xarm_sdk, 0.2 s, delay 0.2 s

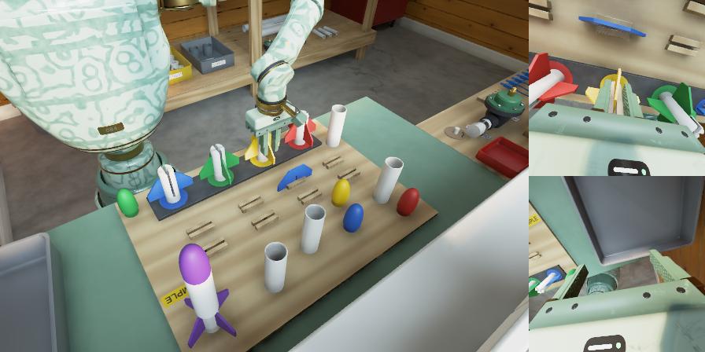R 478 -254 249, 0 0 -100, 0 -100 0, 110. L 349 352 83, -1 0 -100, 14 -99 0, 21. Base. Camera 910 68 620, -63 30 -71, 43 90 1
right.set_servo_cartesian([477.8, -254.0, 249.3, 179.9, 0.1, 0.1])
right.set_gripper_position(850)
left.set_servo_cartesian([349.1, 352.2, 83.0, -179.9, 0.6, 8.3])
left.set_gripper_position(165)
base.move(0.0, 0.0, 0.0)

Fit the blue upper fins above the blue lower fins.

right.set_servo_cartesian([477.8, -254.1, 249.1, 179.9, 0.1, 0.1])
left.set_servo_cartesian([352.2, 352.6, 142.6, -180.0, 0.5, 6.3])
base.move(0.1, 0.0, 0.0)
